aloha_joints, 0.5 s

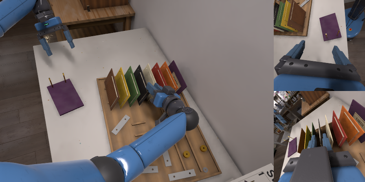R joints 24 22 64 67 -75 -67, 648 -246 131, 56 73 -40, 64 -68 -34, 24. L joints 9 41 49 34 -109 33, 604 177 146, -24 -57 -79, -62 71 -33, 94. Torso joints 761. Base. Camera 166 -346 758, 55 19 -81, 46 -88 11
[0.150, 0.717, 0.863, 0.591, -1.906, 0.568, 1.00, 0.411, 0.383, 1.110, 1.166, -1.315, -1.163, 0.26, 0.761, 0.000, 0.000, 0.000]

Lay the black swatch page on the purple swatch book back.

[0.150, 0.718, 0.862, 0.591, -1.906, 0.568, 1.00, 0.370, 0.396, 0.999, 1.192, -1.240, -1.240, 0.26, 0.761, 0.000, 0.000, 0.000]
